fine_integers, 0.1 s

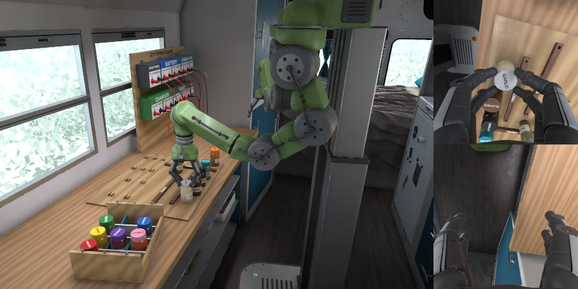R 150 -595 168, 0 0 -100, 100 2 0, 126, tips 18 -74 147, 18 74 147, -18 74 147, -18 -74 147. L 421 78 96, 0 0 -100, 100 6 0, 27, tips 19 21 147, 18 -22 147, -18 -22 147, -18 22 147. Base. Camera 169 1059 634, 13 -92 -37, -99 -14 0
15002,-59504,16849,-21927,-22442,-15,12610,1842,-7385,14667,1842,7366,14673,-1842,7366,14673,-1842,-7368,14672,42070,7833,9573,-21513,-22889,-22,2681,1875,2103,14663,1842,-2178,14688,-1842,-2184,14672,-1842,2220,14661,0,0,0

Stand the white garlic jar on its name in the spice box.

15041,-59475,16927,-21932,-22441,-19,12610,1842,-7381,14669,1842,7362,14674,-1842,7362,14675,-1842,-7362,14674,42089,7804,8723,-21524,-22897,-18,1750,1875,1603,14663,1842,-1578,14688,-1842,-1684,14672,-1842,1720,14661,2,0,1
